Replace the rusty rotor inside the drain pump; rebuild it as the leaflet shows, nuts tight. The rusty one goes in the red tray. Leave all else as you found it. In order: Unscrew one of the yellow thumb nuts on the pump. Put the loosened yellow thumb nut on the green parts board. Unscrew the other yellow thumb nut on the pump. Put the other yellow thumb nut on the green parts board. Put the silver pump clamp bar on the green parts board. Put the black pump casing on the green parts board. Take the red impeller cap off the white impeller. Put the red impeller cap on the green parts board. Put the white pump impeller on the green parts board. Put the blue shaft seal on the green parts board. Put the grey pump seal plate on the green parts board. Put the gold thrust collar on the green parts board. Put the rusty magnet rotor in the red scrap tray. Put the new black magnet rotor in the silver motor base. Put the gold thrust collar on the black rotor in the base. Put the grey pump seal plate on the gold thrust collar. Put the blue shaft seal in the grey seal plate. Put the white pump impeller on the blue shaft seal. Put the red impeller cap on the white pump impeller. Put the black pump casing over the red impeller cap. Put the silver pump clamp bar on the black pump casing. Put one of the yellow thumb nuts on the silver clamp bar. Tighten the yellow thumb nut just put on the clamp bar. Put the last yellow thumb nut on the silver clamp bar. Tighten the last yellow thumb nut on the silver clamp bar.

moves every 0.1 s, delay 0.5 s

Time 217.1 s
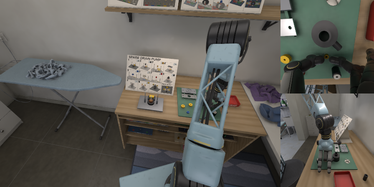C545 R634700419500600500597500475014t500479658i530620661m500516660r470619662e575547366

R471488503499481501500i500501499
R470489503499481501500
R470490503500481500500
R470491503500481500500
R471492503500481500500
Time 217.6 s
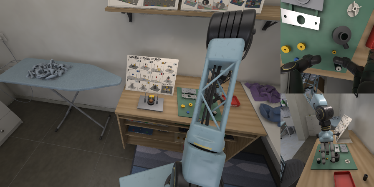C545 R625689420500600500600500503033t500471658i530624657m500527660r470624657e570538359

R471493503500481501500
R471492503500481501500
R471492504500481500500
R471493504500481500500
R471493503499481500500
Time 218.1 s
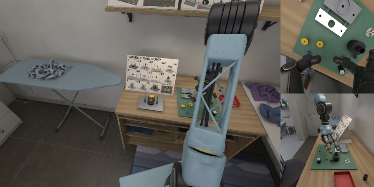C545 R609684422501600500592499538033t500470658i530625657m500527660r470624657e564532354

R471494503499481501500
R470494503500481501500
R471494503500481500500
R471493503500481500500
R470494503500482501500
